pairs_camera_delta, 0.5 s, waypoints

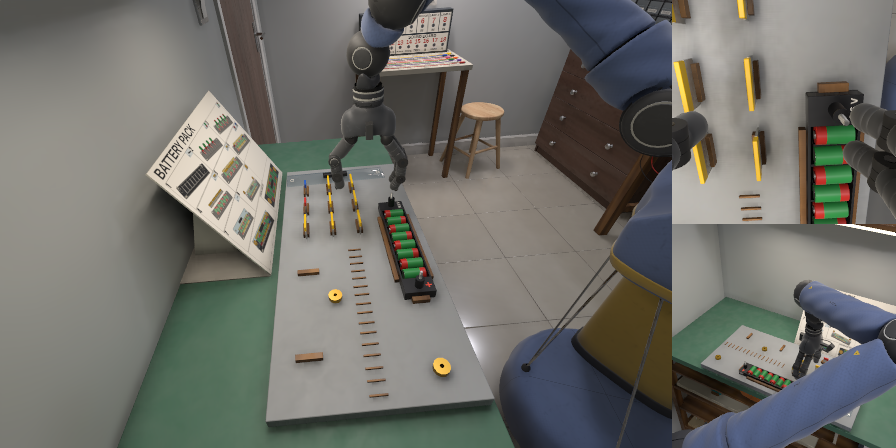R 76 -102 735, 7 77 64, 100 -3 -7, 103, tips 0 -68 177, 15 58 178, -15 57 178. Base. Camera 1332, -5 -77 -64

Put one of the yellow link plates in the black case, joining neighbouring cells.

position x=-15 y=+1 z=+16 rotation rx=+0.1 ry=-1.3 rz=-2.6 grip=-37 thumb thumb_x=+0 thumb_y=+17 thumb_z=+0 index index_x=+0 index_y=-22 index_z=+0 middle middle_x=+0 middle_y=-22 middle_z=+0 | base forward=+0 left=+0 turn_left=+0.0
